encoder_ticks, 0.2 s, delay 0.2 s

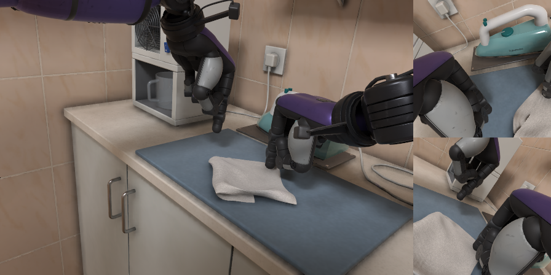R joints -52 125 38 109 10 -19 105, 890 -374 874, 37 21 -91, 87 26 41, 0, tips 37 77 141, 30 85 218, 11 76 130, -17 70 116, -39 68 105. L joints 102 -16 -93 29 -92 60 -150, 970 -232 924, -14 -9 -99, -93 36 9, 0, tips 36 -77 140, 30 -82 217, 11 -76 130, -18 -70 116, -39 -68 105. Torso joints 341. Camera 169 -256 1204, 93 5 -37, 8 -99 7
1451,3466,2479,3288,2165,1830,3247,0,37,77,141,30,85,218,11,76,130,-17,70,116,-39,68,105,3207,1862,985,2383,1006,2733,337,0,36,-77,140,30,-82,217,11,-76,130,-18,-70,116,-39,-68,105,341

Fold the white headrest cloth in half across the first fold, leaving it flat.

1452,3455,2473,3276,2162,1849,3240,0,37,77,140,31,81,217,11,76,130,-17,70,116,-39,67,104,3207,1861,985,2381,1006,2733,336,0,36,-77,140,30,-84,218,11,-76,130,-18,-70,116,-39,-68,105,341
